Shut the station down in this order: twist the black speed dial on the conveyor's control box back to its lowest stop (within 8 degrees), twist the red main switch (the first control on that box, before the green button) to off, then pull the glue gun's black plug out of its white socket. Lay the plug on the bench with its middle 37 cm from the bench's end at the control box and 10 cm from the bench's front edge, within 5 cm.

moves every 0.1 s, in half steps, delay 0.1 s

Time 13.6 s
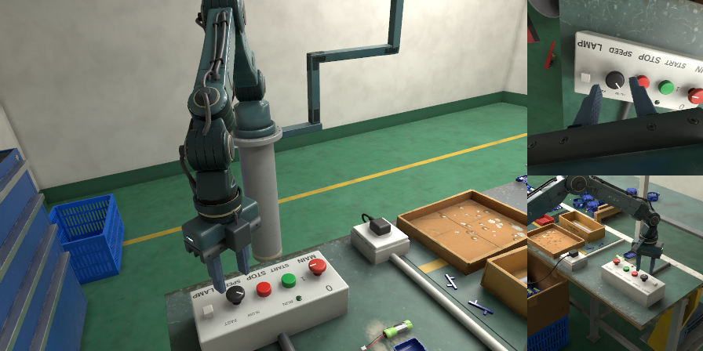C527 R474591348500600500571500570041

R502498501500502500500
R504496500500512500500
R507492498500524500500
R513488499500532500500
R517488500500534500507
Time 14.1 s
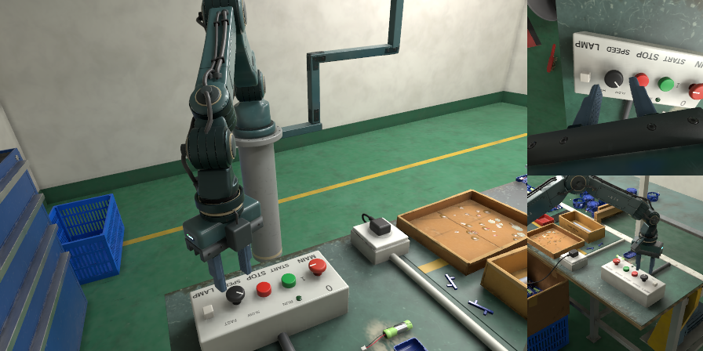C527 R475591348500600500576500565041

R524492505500536500500
R529494509500538500500
R538496512500540500500
R545496517500540500500
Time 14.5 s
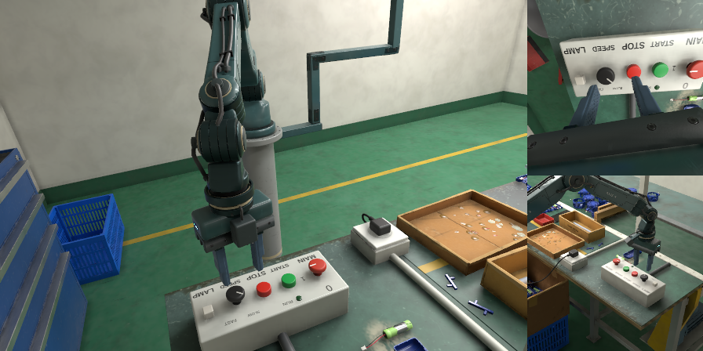C527 R479589348500600500590500544048

R554496521500540500500
R557496520500540500500
R555498519500540500500
R551498518498540499500
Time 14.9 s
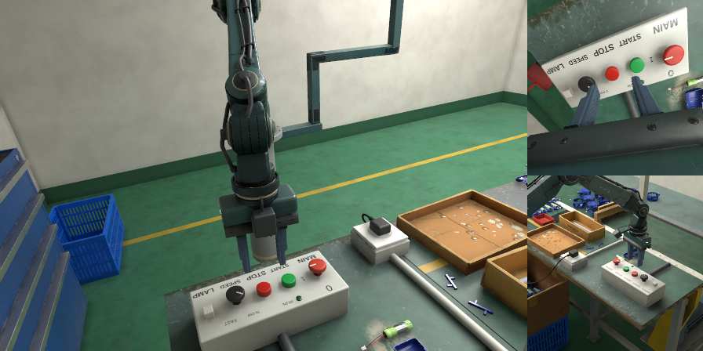C527 R487588352500600500598500522048

R549498517501538498500
R548500514501538498500
R546504515500538500500
R547508518500538500500
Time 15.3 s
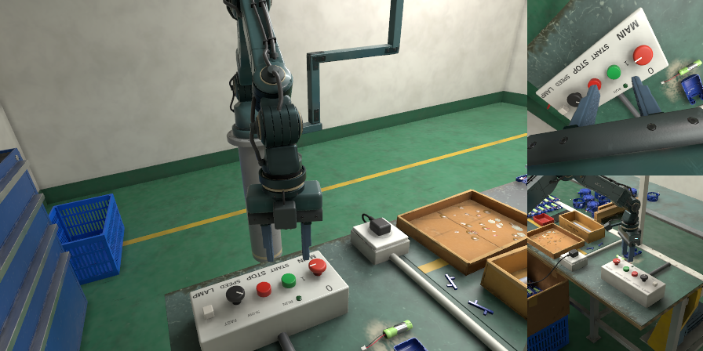C527 R499588355500600500600500492048

R545510517500536500500
R542510514501534498500
R532512510500528500500
R523514507500520500500
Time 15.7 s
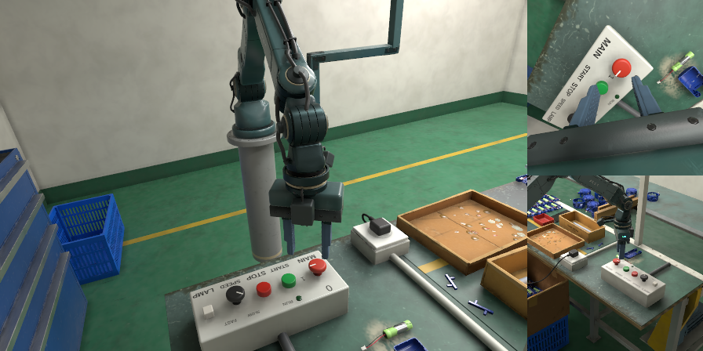C527 R507589358500600500595500468048

R513520505500514500500
R507526503
R504530501500504500500
R502528501
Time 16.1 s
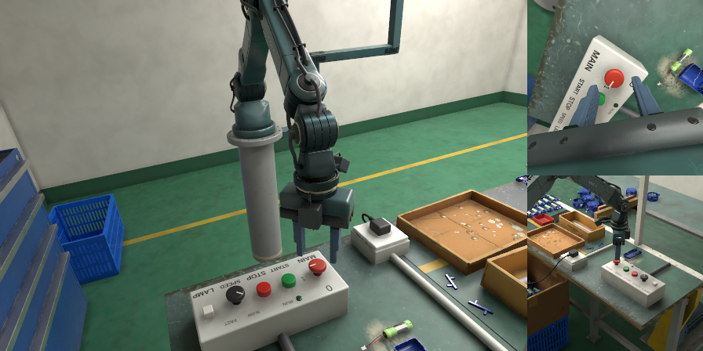C527 R510592359500600500591500458048

R500524500
R502524501
R500524500
R498522499
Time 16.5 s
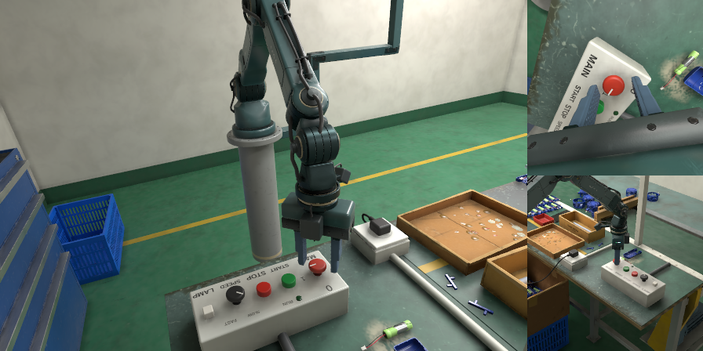C527 R511597359500600500590500457048

hold
hold
R500500500
hold
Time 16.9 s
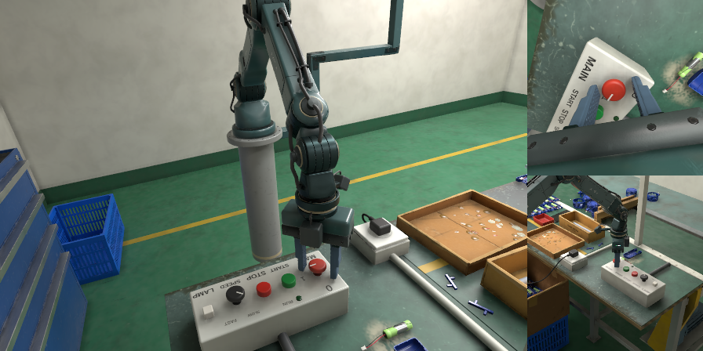C527 R511601359500600499590500457048

hold
R501500503500500500496
R500498504
R500498504
hold
R500500500500500500496
hold
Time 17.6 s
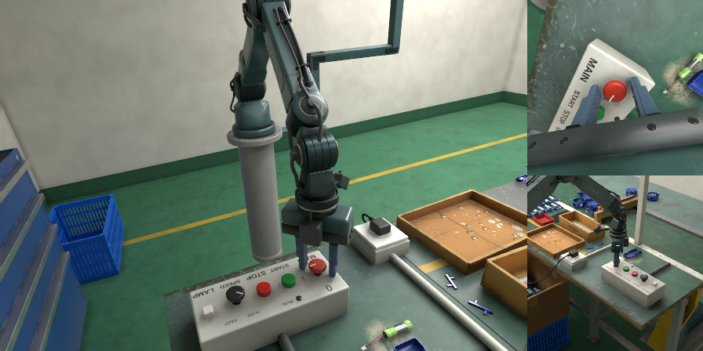C527 R511601360500600499590500457044

R500500500500500500496
hold
R500500500500500500496
hold
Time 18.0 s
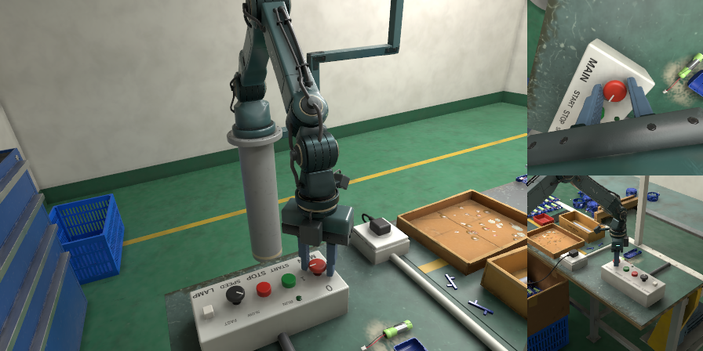C527 R511601360500600499590500457035

R500500500500500500496
hold
R500500500500500500496
R500500500500496500500
R500500500500480500500
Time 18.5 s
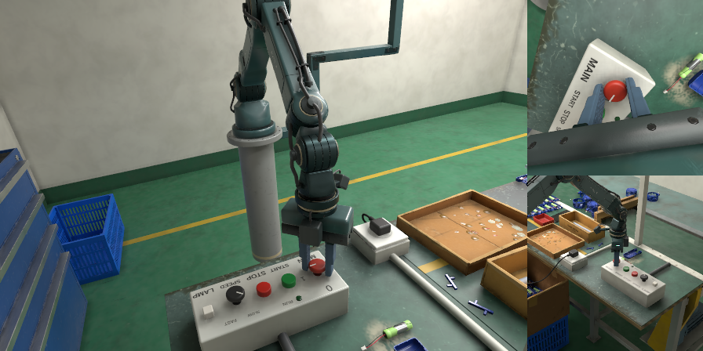C527 R511601360500600500590500457031

R500500500500460500500
R500500500500448500500
R501500498500446500500
R501500498500446500500
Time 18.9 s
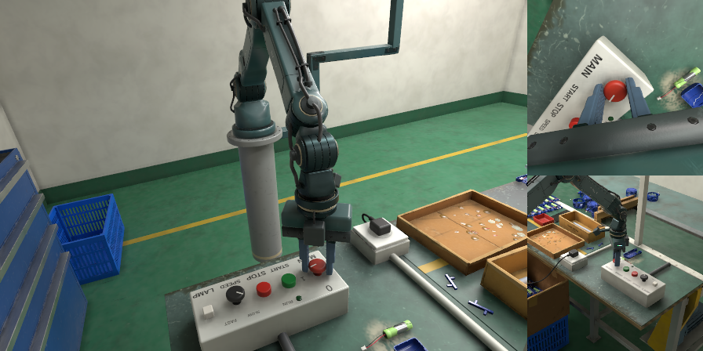C527 R511601360500600499597500477031

R501500498500448500500
R501500498500448500500
R503500499500448500500
R501500498500446500500
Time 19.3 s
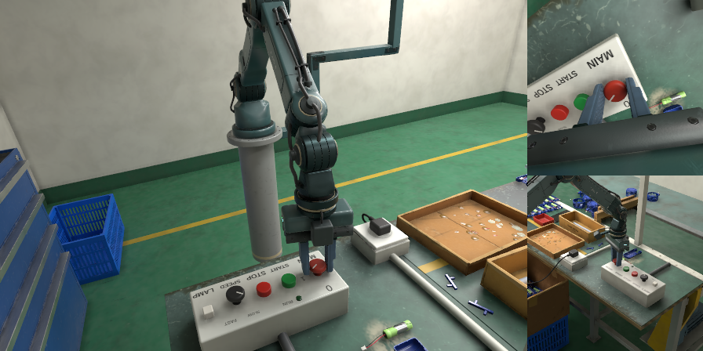C527 R510601360500600500599500512031

R501500498500446500500
R501500498500446500500
R501500498500446500500
R503500499500446500500
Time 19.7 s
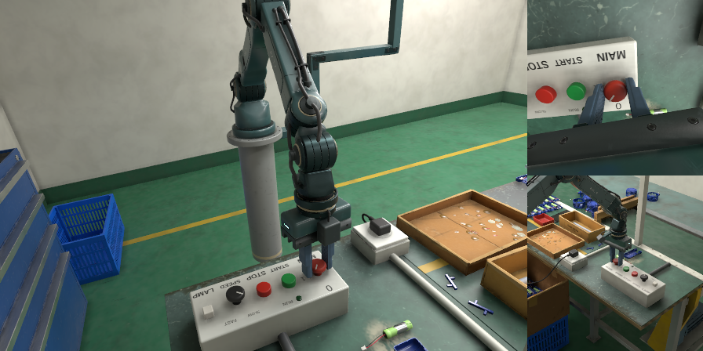C527 R510601360500600500588500547031

R503500499500446500500
R503500499500448500500
R503500499500448500500
R504500500500448500500
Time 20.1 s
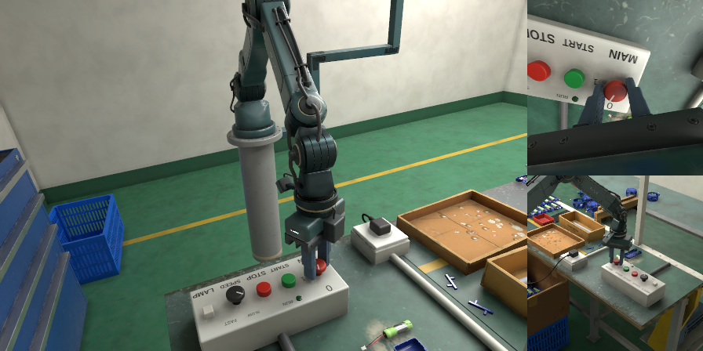C527 R510601360500600500566500575031

R504500500500450500500
R504500500500466500500
hold
hold
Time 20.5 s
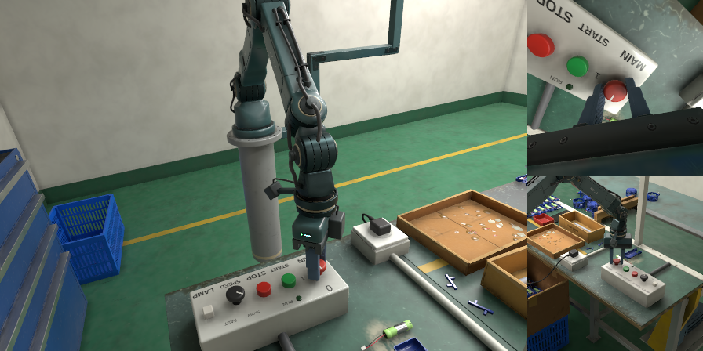C527 R510601360500600500542500591031

hold
R504500500501496498516
hold
hold
hold
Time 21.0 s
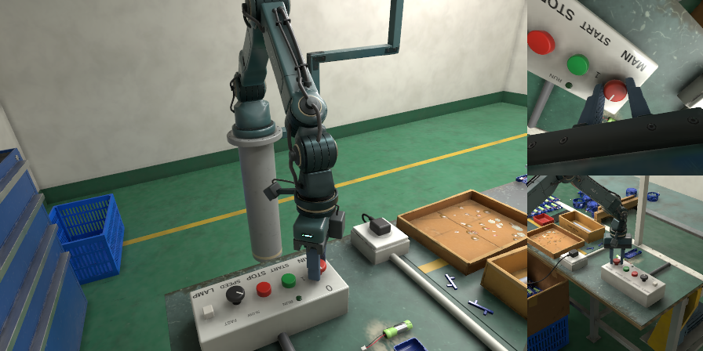C527 R510601360500600500539500592032

R500500500500500500500
hold
R498492499
R498480499
R497464501
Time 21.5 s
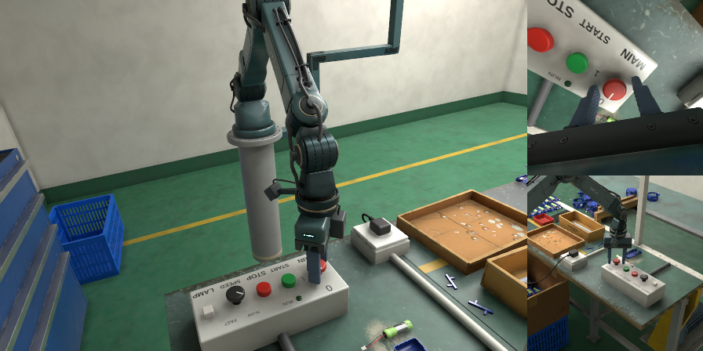C527 R511601360500600500538500592048

R497456501
R497460503
R499478502
hold
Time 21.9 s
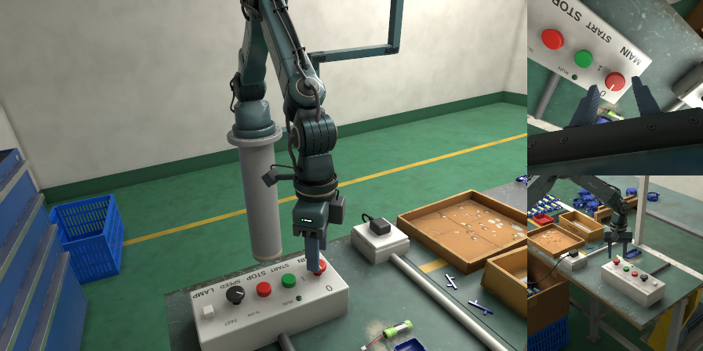C527 R510593360500600500538500592048

hold
hold
R506492502500508500500
R511486504500518500500
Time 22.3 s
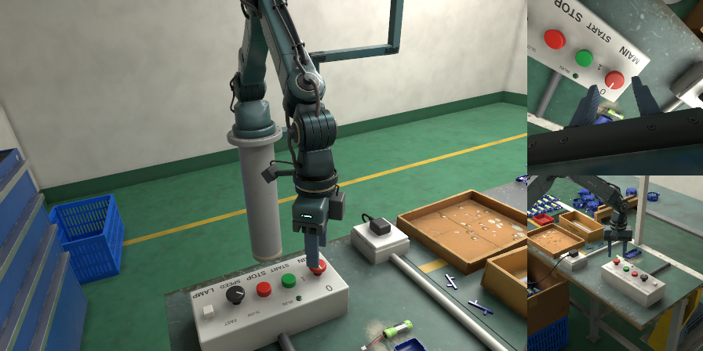C527 R510592360500600500538500592048

R520484510500524500500
R524488516500524500510
R530492522500526500500
R536496529500530500500
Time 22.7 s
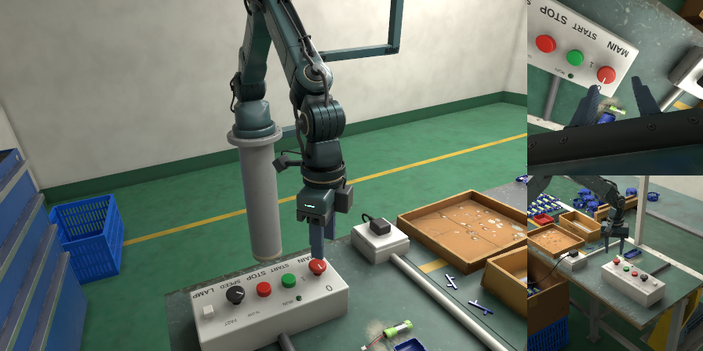C527 R514589363500600500552500585051

R549498540500532500500
R559498548500532500500
R566498556500532500500
R568498556500534500500
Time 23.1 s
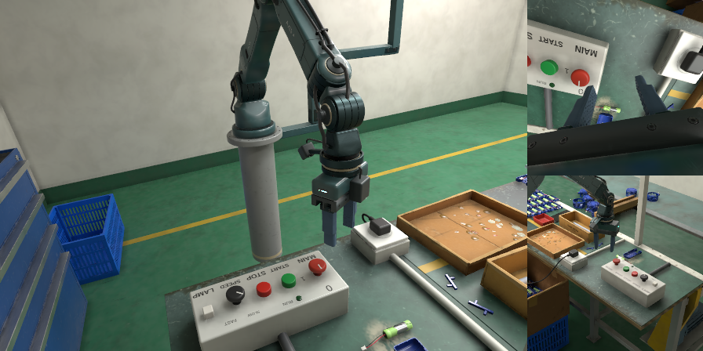C527 R524589371500600500569500572058

R565500553500532500500
R562502550501532498500
R557502548501530498500
R556504545501528498500
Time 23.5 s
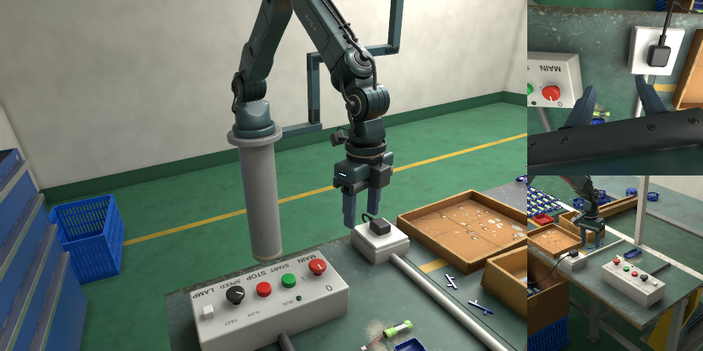C527 R537589381500600500583500555058

R551510541500526500500
R550516538500526500500
R539518532500520500500
R530520527500516500500
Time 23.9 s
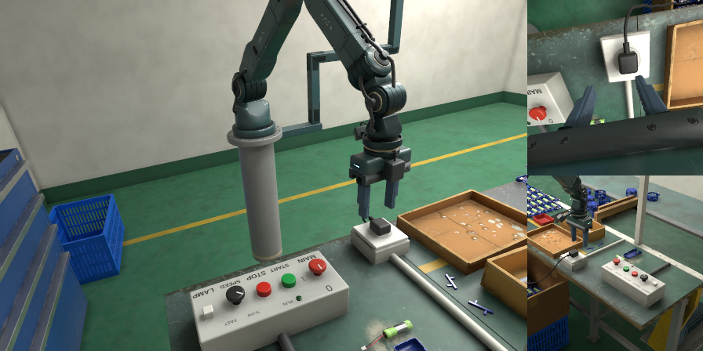C527 R547591389500600499592500539058

R519520518500510500500
R510522512500506500500
R504520506
R503518503501502498500
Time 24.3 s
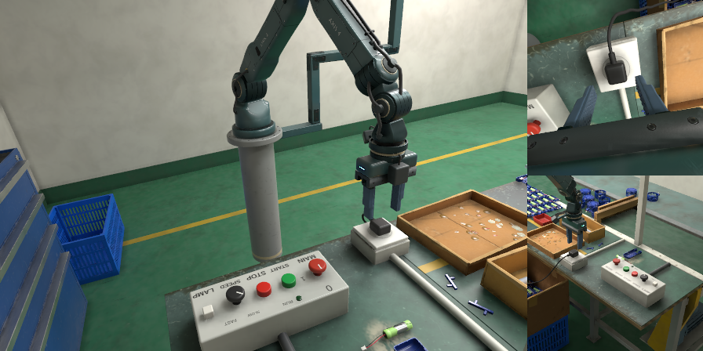C527 R550595392500600499594500534058

R502512501
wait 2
R500500500
hold
R500508500500500500496
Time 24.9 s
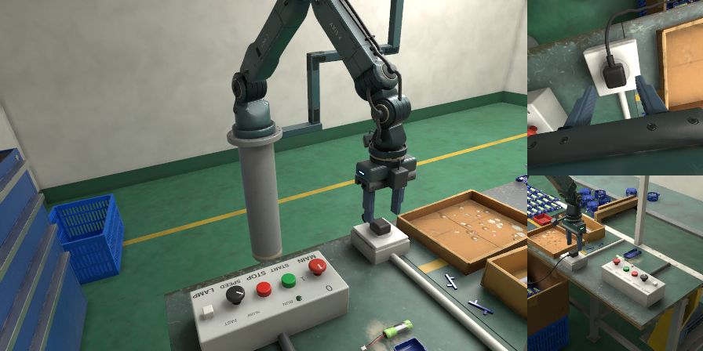C527 R550597392501600499594500533058

R500520500
R500532500
R499538502
R499540502
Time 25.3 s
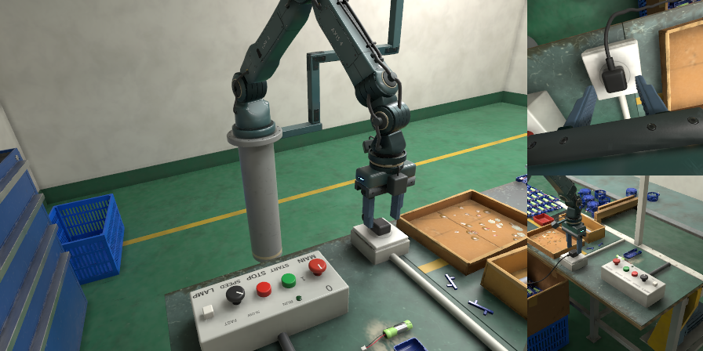C527 R550600392501600500594500533058

R499534502500500500497
R500522500
R501510498
hold
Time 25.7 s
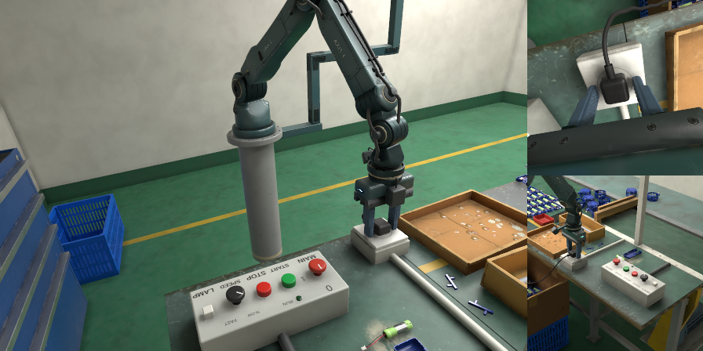C527 R550607393501600500594500533051

R500500500
hold
R500500500500500500460
R500500500500500500460
R500500500500500500460
R500500500500500500464
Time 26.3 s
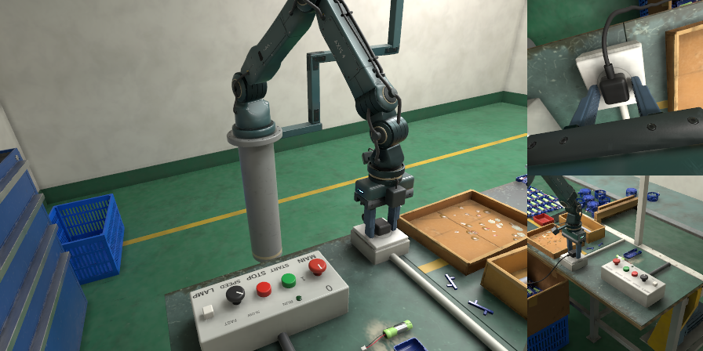C527 R550607392501600500594500533036

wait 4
R499496502
R497490501
R497486501
R497480501
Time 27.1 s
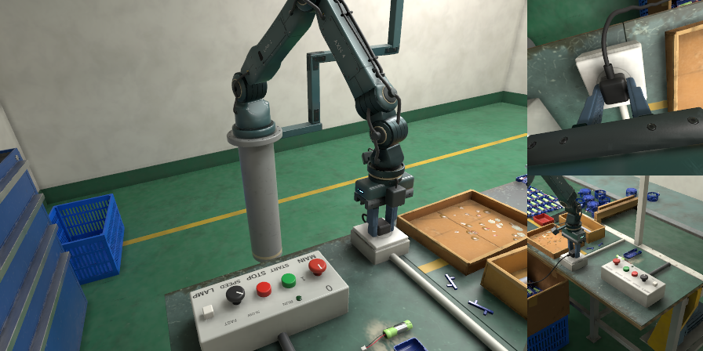C527 R550607392501600499594499533033

R497476501
R499474502
R499472502
R499476502
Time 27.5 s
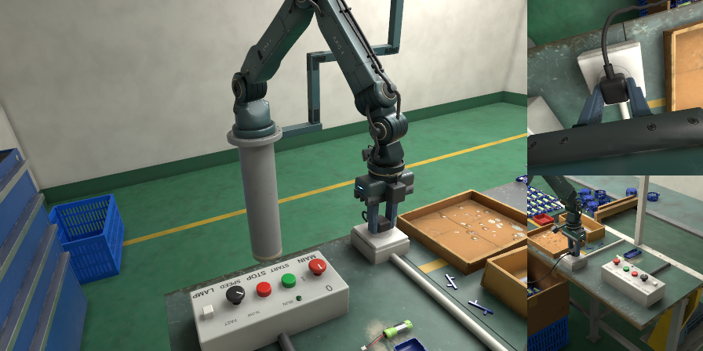C527 R550605392501600499594499533033

R499478504
R499482502
R501480503
R502480501
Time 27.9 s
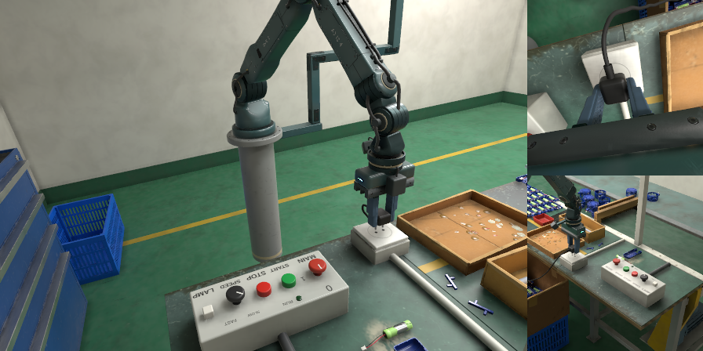C527 R550601393501600499594500533033

R500480500
R501482498
R500484500
R500486500
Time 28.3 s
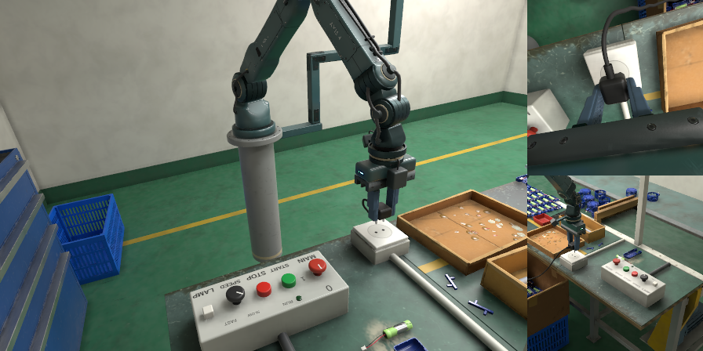C527 R550597393501600499594500533033

hold
hold
hold
R493500495
R484500492498498499500
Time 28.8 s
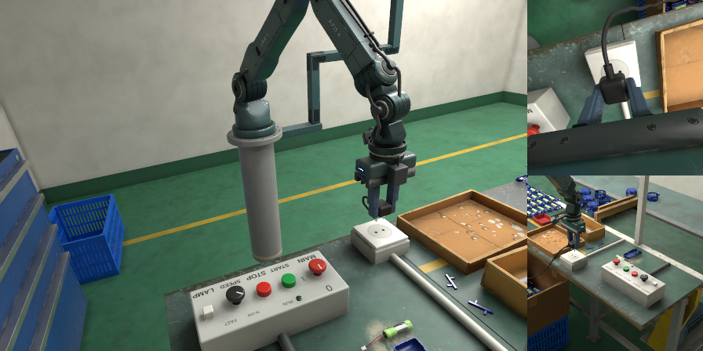C527 R550596393501600500594500533033

R473500487494498498500
R465500484491498496500
R460500476488498493500
R456502470484498492500
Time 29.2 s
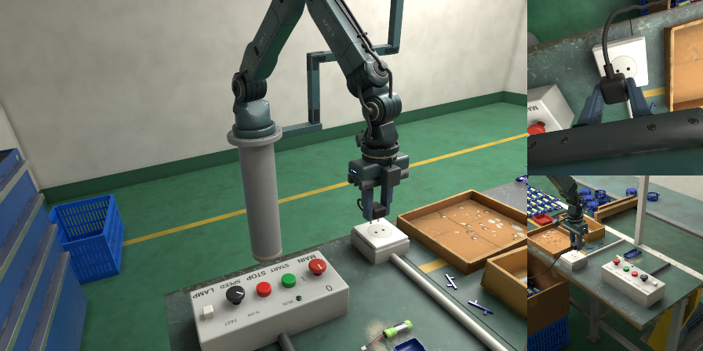C527 R546596391502600496594499534033

R456502468481496493500
R459502467479496492500
R460504470477496493500
R461508472475498493500
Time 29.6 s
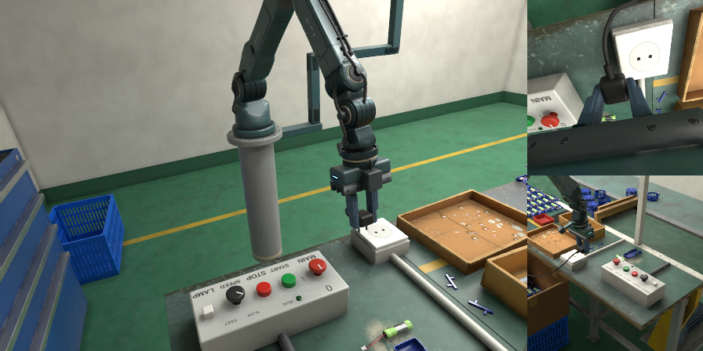C527 R537596385508599485593498536033

R469514475475498493500
R475516475474500490500
R484524479472500489500
R491528486470500489500
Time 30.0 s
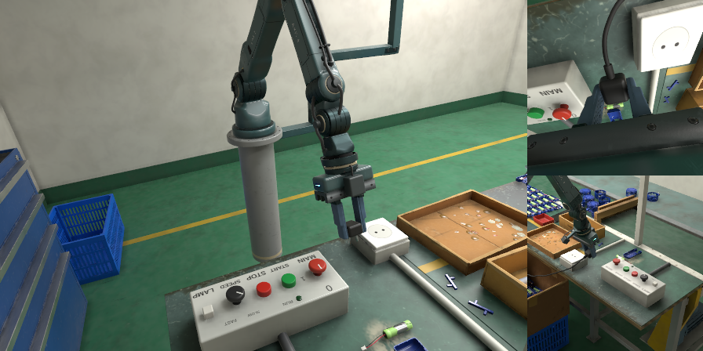C527 R532598380513595471593499538033

R497532490471500491500
R499534491475500493500
R503534493479500492500
R505534493481500493500
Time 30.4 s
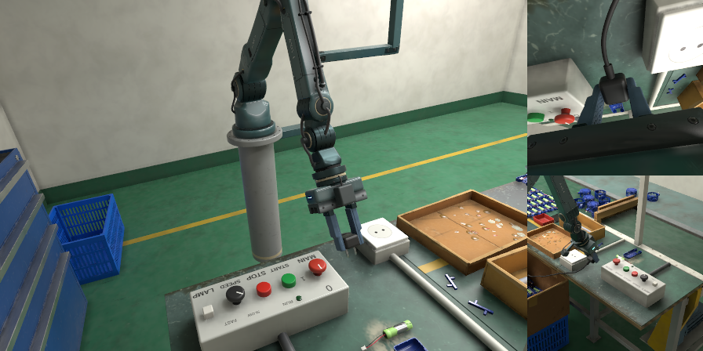C527 R530604377519585452593500537033

R503530497485500494500
R501526498491500496500
R500520500
R498516499498500499500
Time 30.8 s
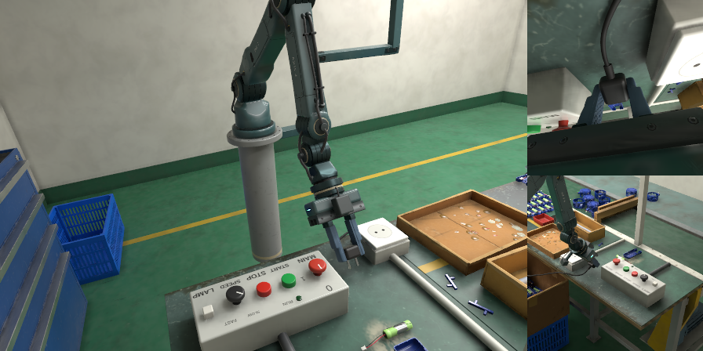C527 R530610376522580444593500538033

hold
hold
hold
hold
